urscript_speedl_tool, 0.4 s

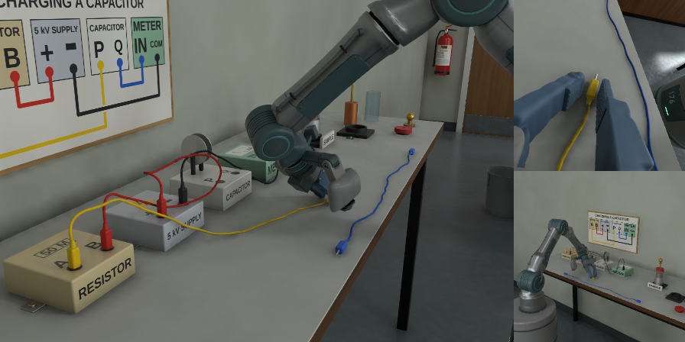R 166 366 992, 57 64 51, 69 -4 -72, 23. Base. Camera 1237, 0 31 95, 100 -1 0

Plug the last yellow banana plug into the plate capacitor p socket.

speedl(in_tool([-0.002, -0.001, 0.001, 0.00, 0.00, 0.00]), a=5)
rq_move(191)
set_base([0.000, 0.000, 0.000])
